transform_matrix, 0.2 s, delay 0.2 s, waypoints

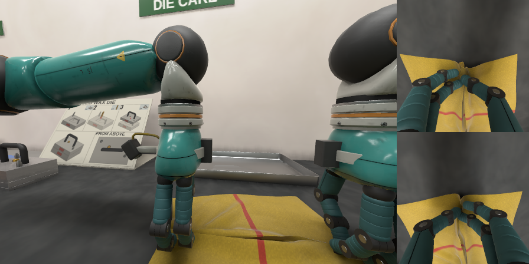R 372 -150 20, -1 0 -100, -100 -1 1, 0, tips 0 -12 143, 12 8 145, -12 -3 145. L 366 65 19, -2 0 -100, 100 1 -2, 0, tips 0 5 144, 12 -16 144, -12 -7 147. Base. Camera 195 14 178, 98 16 -10, 16 -99 0
right matrix: 0.007 -1.000 -0.010 0.372 -1.000 -0.007 0.003 -0.150 -0.003 0.010 -1.000 0.020; gripper: 0.000; thumb: 0.000 -0.012 0.143; index: 0.012 0.008 0.145; middle: -0.012 -0.003 0.145
left matrix: -0.006 1.000 -0.017 0.366 1.000 0.006 -0.004 0.065 -0.004 -0.017 -1.000 0.019; gripper: 0.000; thumb: 0.000 0.005 0.144; index: 0.012 -0.016 0.144; middle: -0.012 -0.007 0.147
base: 0.000 0.000 0.000

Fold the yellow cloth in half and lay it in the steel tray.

right matrix: 0.006 -1.000 -0.010 0.372 -1.000 -0.006 0.003 -0.149 -0.003 0.010 -1.000 0.029; thumb: 0.000 -0.009 0.143; index: 0.012 0.007 0.145; middle: -0.012 -0.007 0.144
left matrix: 0.002 1.000 -0.019 0.366 1.000 -0.001 0.004 0.064 0.004 -0.019 -1.000 0.028; thumb: 0.000 0.000 0.142; index: 0.012 -0.014 0.145; middle: -0.012 0.001 0.144
